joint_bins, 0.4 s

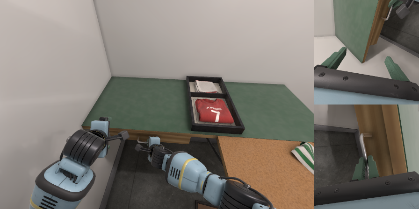R joints 57 -5 -75 46 -7 -29 -11, 583 90 725, 71 35 -61, 65 0 76, 10. L joints 24 15 -20 132 -8 -95 -66, 465 229 954, 71 14 -69, -69 0 -72, 100. Torso joints 483. Base. Head 5 42. Camera 140 7 1412, 74 6 -67, 9 -100 0

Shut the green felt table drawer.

130 125 128 120 130 132 127 0 128 128 128 127 128 128 128 232 128 128 128 128 128 128
